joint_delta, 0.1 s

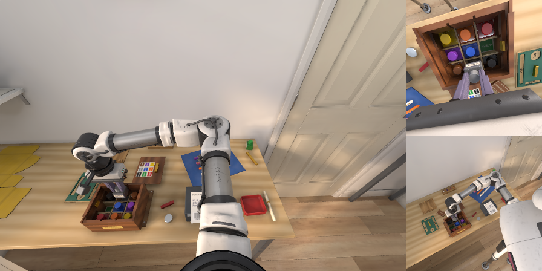R joints -10 95 -93 107 -87 86 -82, 459 433 112, 1 0 -100, -32 95 0, 23. Torso joints 654. Base. Camera 251 25 654, 72 22 -65, 30 -96 0

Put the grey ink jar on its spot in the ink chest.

R498483477498477482500477 B500500500
